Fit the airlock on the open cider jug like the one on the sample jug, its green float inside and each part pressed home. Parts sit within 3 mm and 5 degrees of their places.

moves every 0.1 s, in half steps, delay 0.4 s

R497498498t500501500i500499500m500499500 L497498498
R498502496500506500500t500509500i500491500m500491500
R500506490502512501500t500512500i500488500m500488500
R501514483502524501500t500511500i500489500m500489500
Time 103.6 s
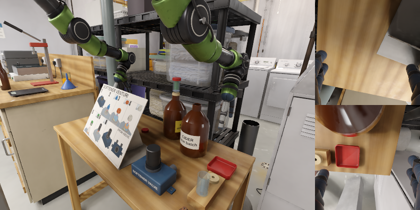C519 R574571404500600500554500584126t500425646i512574647m488574647e521486367 L448571494500600500446500416126t500575645i512426647m488426647e413485440

R501522476502534501500t500510499i500490499m500490499
R501528473502542501500t500511500i500489500m500489500
R499532469502548501500t500511500i500489500m500489500
R494532468502550501500t500512500i500488500m500488500
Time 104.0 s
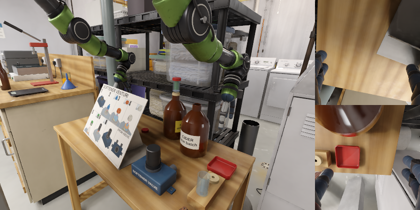C519 R574572404499600500558500581109t500436646i512562647m488562647e522486366 L448571494500600500446500416126t500575645i512426647m488426647e413485441

R491532466500552500500t500511500i500489500m500489500
R487530465500552500500t500511500i500489500m500489500
R483528462500552500500t500502500i500499500m500499500
R479528461500552500500t500509499i500493499m500493499
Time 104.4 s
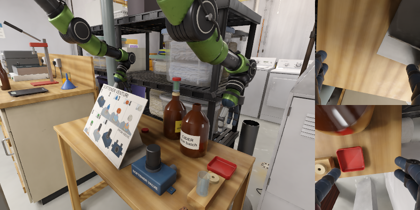C519 R575577399499600501576500565083t500449646i512549647m488549647e525485364 L448571494500600500446500416126t500575645i512426647m488426647e413485441

R476526462500552500500t500504500i500496500m500496500
R475524461500552500500t500505500i500495500m500495500
R473522459500552500500t500507499i500495500m500495500
R471518458500552500500t500517496i500487498m500487498
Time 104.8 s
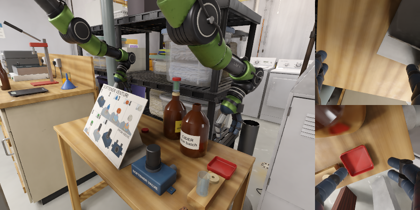C519 R573583393499600501592500538063t500460645i512540646m488540646e523488359 L448571494500600500446500416126t500575645i512426647m488426647e413485441

R469516459500552500500t500505499i500496499m500496499
R469514459500552500500t500495501i500502500m500502500
R467512457500552500500i500506501m500506501
R467512455500552500500
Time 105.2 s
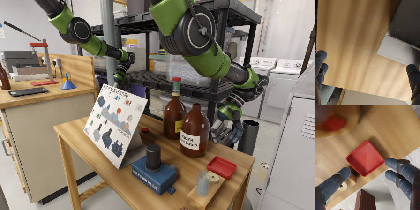C519 R569586388499600501599500514048t500468644i512533646m488533646e518495351 L448571494500600500446500416126t500575645i512426647m488426647e413484441

R464510455500552500500
R462510454500552500500
R462508454500552500500
R462506454500552500500
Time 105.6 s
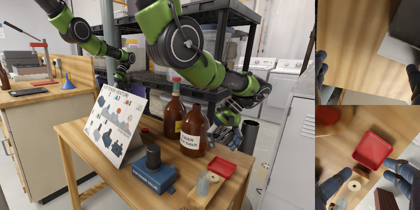C519 R565588382500600501599500486053t500464645i512535646m488535646e509502344 L448571494500600500446500416126t500575645i512426647m488426647e413484441

R462506454500552500500
R464506455500552500500
R463506457500550500500
R467504460500546500500
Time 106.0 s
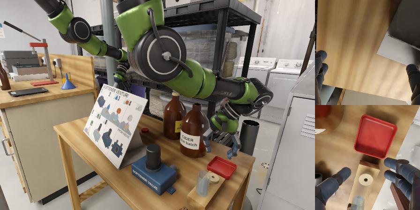C519 R559590374500600500591500459054t500464645i512535646m488535646e499507337 L448571494500600500446500416126t500575645i512426647m488426647e413484441

R471504465500540500500
R478502476500528500500
R487500485
hold
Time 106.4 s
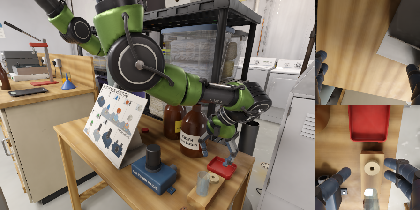C519 R554591368500600500576501435054t500464645i512535646m488535646e489510331 L448571494500600500446500416126t500575645i512426647m488426647e413484441

hold
hold
hold
hold
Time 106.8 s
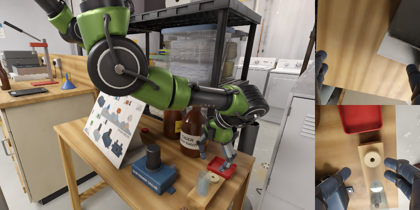C519 R551591365500600500568501427054t500464645i512535646m488535646e484511329 L448571494500600500446500416126t500575645i512426647m488426647e414484441

R497498498
hold
R497498498
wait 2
R500520493498502499500t500504500i500496500m500496500
R504544488t500506500
R505562486t500503500i500497500m500497500
R506564489t500506499i500495499m500495499
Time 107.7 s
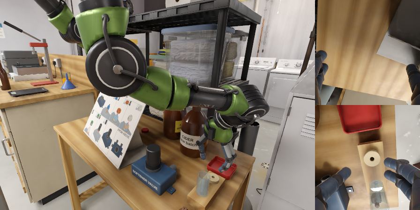C519 R551591364500600500568501427054t500464645i512535646m488535646e484511329 L448571494500600500446500416126t500575645i512426647m488426647e414484441

R503556492t500499500i500499500m500499500
R501542496t500499500
R498526499
hold
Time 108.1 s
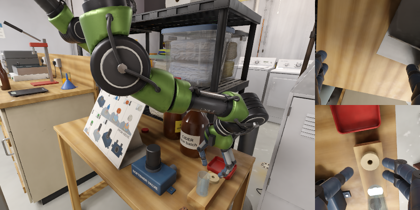C519 R552600363500600500567500426044t500470645i512530646m488530646e487510330 L448571494500600500446500416126t500575645i512426647m488426647e414484441

hold
Rt500504500i500496500m500496500
Rt500512500i500488500m500488500
hold
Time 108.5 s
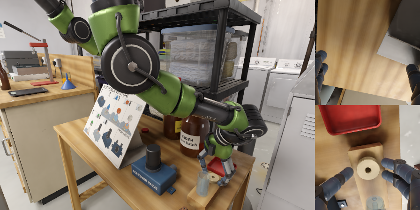C519 R552605363500600500567500426046t500468645i512531646m488531646e490510330 L448571494500600500446500416126t500575645i512426647m488426647e413484441

Rt500502500i500498500m500498500
Rt500507497i500495498m500495498
Rt500515494i500489496m500489496
Rt500520492i500485495m500485495
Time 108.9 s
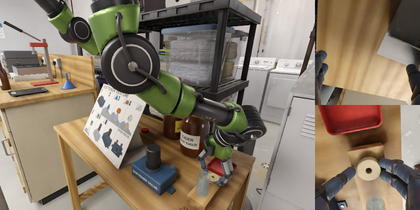C519 R552605363500600500567500426032t500475646i512524647m488524647e490510330 L448571494500600500446500416126t500575645i512426647m488426647e414484441

Rm500485495
Rt500518494i500484495m500483495
hold
Ri500484495
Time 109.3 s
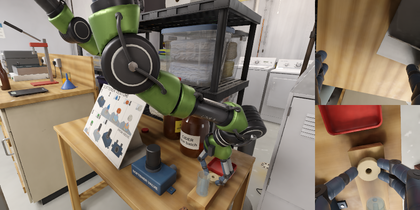C519 R552605363500600500567500426028t500478644i512523646m488524646e490510330 L448571494500600500446500416126t500575645i512426647m488426647e414484441

hold
hold
R498484499
R498466499
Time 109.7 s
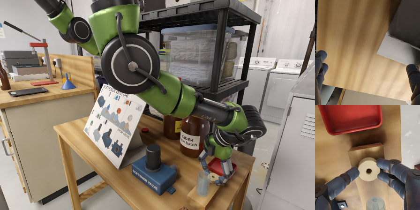C519 R552605363500600500567500426027t500478644i512522646m488522646e490510330 L448571494500600500446500416126t500575645i512426647m488426647e414484441

R497446500
R496430505500502500500
R494410518500506500500
R491394531500512500500
R488382546500518500500
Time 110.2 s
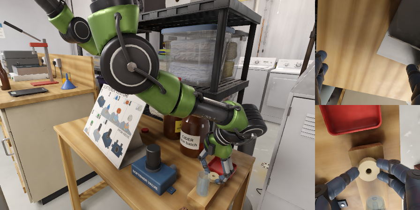C519 R553601363500600500567500426027t500478644i512522646m488522646e488510330 L448571494500600500446500416126t500575645i512426647m488426647e414484441

R486376558500522500500
R484376568500524500500
R483376572500526500500
R480380575500526500500
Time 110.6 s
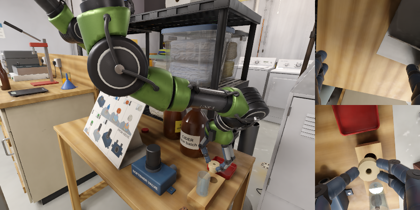C519 R552586367501600500563499423027t500478644i512522646m488522646e482511329 L448571494500600500446500416126t500575645i512426647m488426647e414484441

R481380578500528500500
R480384585500528500500
R479388590502528501500
R479400600502528501500
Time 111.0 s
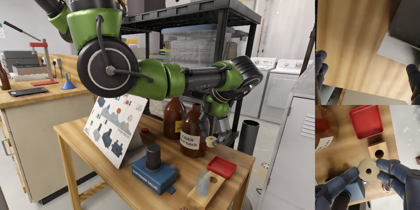C519 R550569376501600499554499416027t500478644i512522646m488522646e479511329 L448571494500600500446500416126t500575645i512426647m488426647e414484441

R480416608502530501500
R482444612503528500500
R485472609503524500500
R486492595503520500500
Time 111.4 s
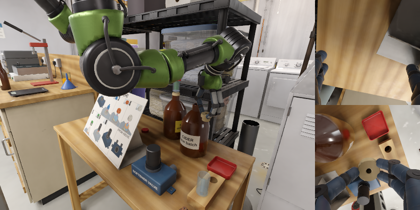C519 R547550391501600498539498408027t500478644i512522646m488522646e481511332 L448571494500600500446500416126t500575645i512426647m488426647e414484441

R490504576503514500500
R494506548503510500500
hold
R497500508
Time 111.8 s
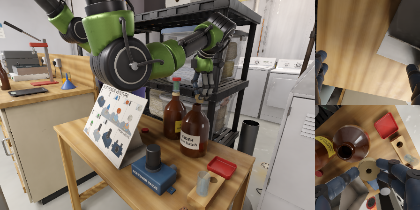C519 R545543409500600499526499403027t500478644i512522646m488522646e485510338 L448571494500600500446500416126t500575645i512426647m488426647e414484441

hold
hold
R504508501496500499500
R511516506492500501500
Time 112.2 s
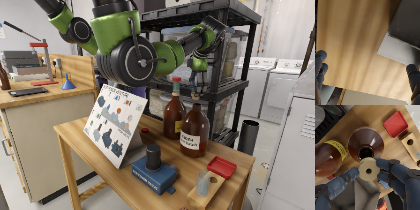C519 R544544415500600499522499402027t500478644i512522646m488522646e486509340 L448571494500600500446500416126t500575645i512426647m488426647e413484441

R514522508489500502500
R514522508490500500500
R509522504493500500500
R504518501
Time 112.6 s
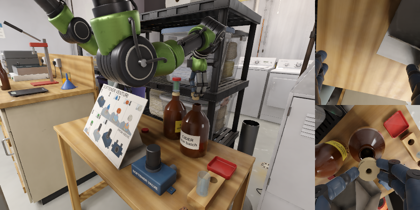C519 R545545415500600498521498402027t500478644i512522646m488522646e487509341 L448571494500600500446500416126t500575645i512426647m488426647e413484441

hold
R498504499
hold
hold
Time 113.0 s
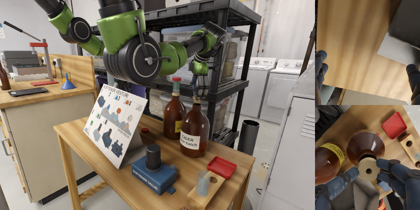C519 R547549416500600493521493403028t500477644i512522646m488523646e489508343 L448571494500600500446500416126t500575645i512426647m488426647e413484441

hold
R498500499500498500500
R498504499500494500500
R498510496500488500500m500483494
R498514496500484500500
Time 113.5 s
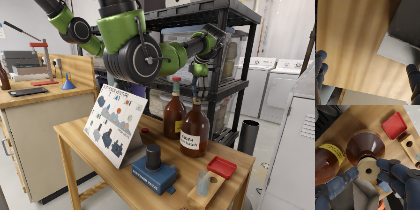C519 R547550416500600493521493403029t500477645i512522646m488523647e489508343 L448571494500600500446500416126t500575645i512426647m488426647e413484441

R498516496500482500500
R497518498500480500500
R498516499500480500500
R498516499500480500500
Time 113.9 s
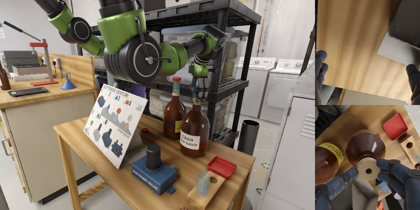C519 R547551416500600493526493404029t500477645i512522646m488523647e490508343 L448571494500600500446500416126t500575645i512426647m488426647e413484441

R498514499501482498500
R497516498501480498500
R497518498500476500500
R498518496500472500500
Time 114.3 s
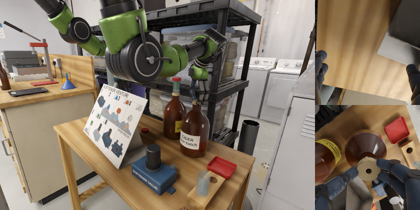C519 R547554416501600493537493408029t500477645i512523646m488524647e490508344 L448571494500600500446500416126t500575645i512426647m488426647e413484441

R498518496499466502500
R498516496499462502500t500517494i500483494m500481493
R498518496499462502500t500519493i500484495m500483495
R495514496500468500500
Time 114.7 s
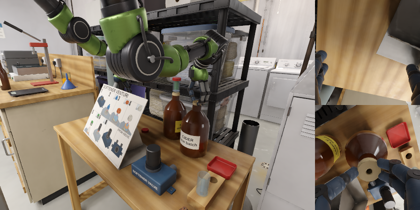C519 R547554416503600495549494413029t500478644i512524646m488524646e491507345 L447571494500600500446500416126t500575645i512426647m488426647e414484441

R496516495500476500500
hold
hold
hold
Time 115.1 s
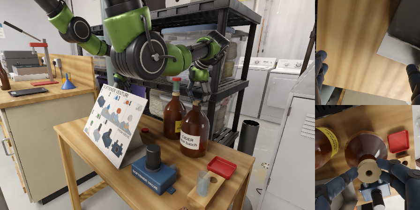C519 R547555417504600495562494422028t500479644i512522646m488525646e493507346 L448571494500600500446500416126t500575645i512426647m488426647e414484441

hold
R498500496500498500500
R496500495
R495498494
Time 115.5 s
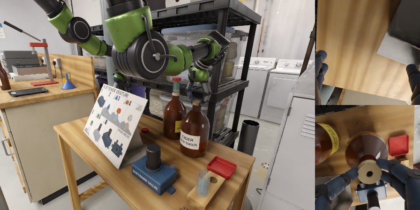C519 R547555417504600496566494425028t500479643i512522646m488525646e494506347 L447571494500600500446500416126t500575645i512426647m488426647e414484441

R495496494499496502500
hold
R496496495
hold
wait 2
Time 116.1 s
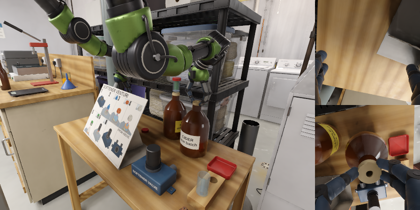C519 R547555417503600496566494425028t500479644i512522646m488525646e493507346 L448571494500600500446500416126t500575645i512426647m488426647e413485441

R498496496
hold
Rt500517494m500481494
R498498499500500500500
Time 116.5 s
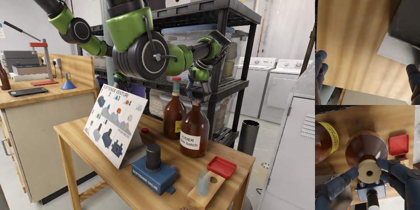C519 R547555416503600495567495426028t500478644i512522646m488525647e493507347 L448571494500600500446500416126t500575645i512426647m488426647e413485441

hold
hold
hold
hold
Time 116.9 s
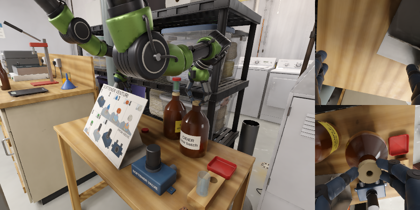C519 R547555416503600495567495426028t500478644i512522646m488525647e493507346 L448571494500600500446500416126t500575645i512426647m488426647e413485441

hold
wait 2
Rt500513496i500490497m500485496
Rt500505499i500496499m500495499
Rt500499500i500501500m500501500
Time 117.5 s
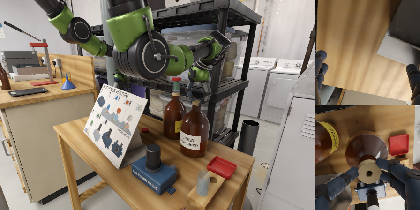C519 R547555416503600495567495426029t500478644i512522646m488525647e494506347 L448571494500600500446500416126t500575645i512426647m488426647e413484441

Rt500498500i500502500m500502500
Rt500497500i500503500m500503500
Rt500496500i500504500m500504500
Rt500494501i500506500
hold
Rt500496501
hold
R498494499t500495500i500504500m500503499
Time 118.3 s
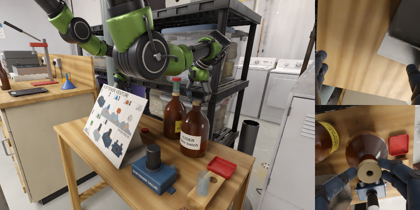C519 R547555416503600495567495426040t500472645i512528646m488530647e494506347 L448571494500600500446500416126t500575645i512426647m488426647e413484441

R498472496t500493500i500506500m500505499
R496446492m500505500
R493428467
R487428438502502504500
R484456402501506506500
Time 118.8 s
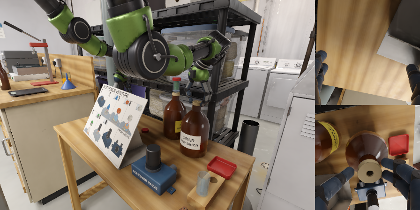C519 R547554416503600495567495426047t500468645i512532646m488532647e494506347 L448571494500600500446500416126t500575645i512426647m488426647e413484441

R484494379502508507500
R485532368501512506500
R488558368500512503500
R487574372502514501500
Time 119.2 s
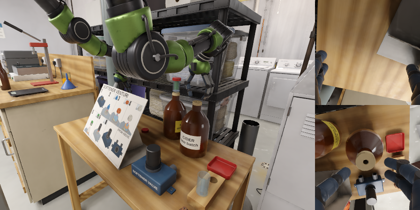C519 R546545411502600496567496426056t500463645i512536646m488536647e492508343 L448571494500600500446500416126t500575645i512426647m488426647e413484441

R487582375503514500500
R488586378501514498500
R486588379501514498500
R486588379501514498500
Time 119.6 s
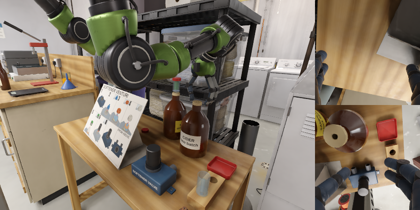C519 R543551389499600497562498421056t500463645i512536646m488536647e482511332 L448571494500600500446500416126t500575645i512426647m488426647e413484441

R485588381501516498500
R486584386501514498500
R486578396500514497500
R489564412500510497500
